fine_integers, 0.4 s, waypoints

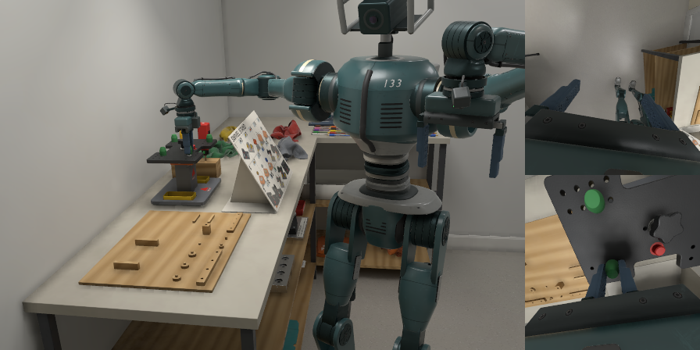R 124 -668 201, 0 -1 -100, -91 -42 0, 23. L 476 326 392, 0 0 -100, 0 -100 0, 110. Base. Camera 1353 554 673, -76 -56 -32, -58 81 -4
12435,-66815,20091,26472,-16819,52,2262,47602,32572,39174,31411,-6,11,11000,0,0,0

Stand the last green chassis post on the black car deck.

12425,-66822,18597,26540,-16776,25,851,47625,32530,39178,31417,-4,9,11000,5,4,0
